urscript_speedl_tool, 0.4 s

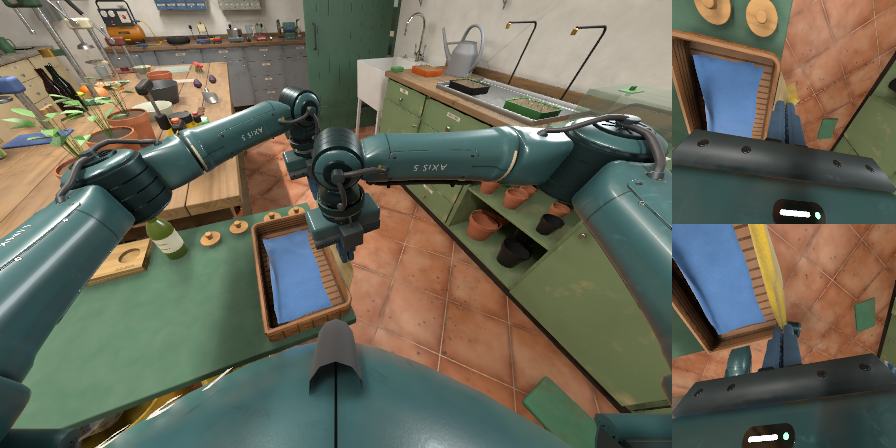R 20 348 265, 9 100 4, 93 -10 34, 2. L -47 348 457, 10 99 3, 94 -11 33, 2. Base. Head 0 45. Camera 1294, 0 71 71, 100 0 0

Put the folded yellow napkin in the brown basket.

speedl(in_tool([0.000, -0.069, 0.023, -0.08, -0.01, 0.00]), a=5) # right
rq_move(243) # right
speedl(in_tool([-0.001, -0.070, 0.022, -0.07, 0.00, 0.00]), a=5) # left
rq_move(255) # left
set_base([0.000, 0.000, 0.000])
set_head([0.00, 0.00])
